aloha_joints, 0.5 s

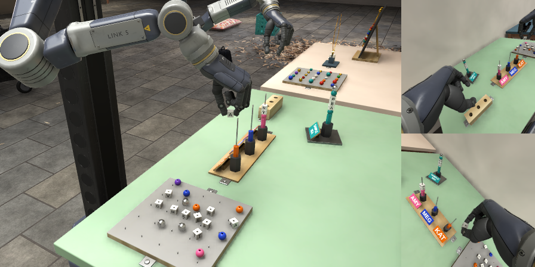R joints 54 47 -79 95 48 -63 11, 520 -146 173, -5 12 -99, 92 40 0, 4, tips 15 32 125, 16 57 126, 6 44 72, -9 40 64, -21 39 58. L joints 68 24 -35 95 62 -92 -30, 451 302 205, 1 -41 -91, -93 33 -15, 18, tips 15 -23 124, 15 -71 126, 6 -43 74, -10 -40 66, -21 -39 59. Torso joints 704. Base. Camera 824 -792 487, -45 76 -47, 86 51 0
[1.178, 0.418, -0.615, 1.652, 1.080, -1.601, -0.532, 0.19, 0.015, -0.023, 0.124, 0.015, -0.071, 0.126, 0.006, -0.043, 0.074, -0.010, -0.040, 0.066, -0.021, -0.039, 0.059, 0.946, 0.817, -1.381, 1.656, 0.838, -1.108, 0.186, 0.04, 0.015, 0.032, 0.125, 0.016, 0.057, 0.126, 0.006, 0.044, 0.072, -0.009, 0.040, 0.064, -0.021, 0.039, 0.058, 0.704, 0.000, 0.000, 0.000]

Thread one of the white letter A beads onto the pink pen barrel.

[1.179, 0.418, -0.614, 1.653, 1.081, -1.602, -0.532, 0.19, 0.015, -0.023, 0.124, 0.015, -0.070, 0.125, 0.006, -0.043, 0.074, -0.010, -0.040, 0.066, -0.021, -0.039, 0.060, 0.537, 0.798, -1.322, 1.620, 0.508, -1.186, 0.690, 0.01, 0.016, 0.035, 0.124, 0.017, 0.054, 0.125, 0.006, 0.044, 0.072, -0.009, 0.040, 0.064, -0.021, 0.039, 0.057, 0.704, 0.000, 0.000, 0.000]
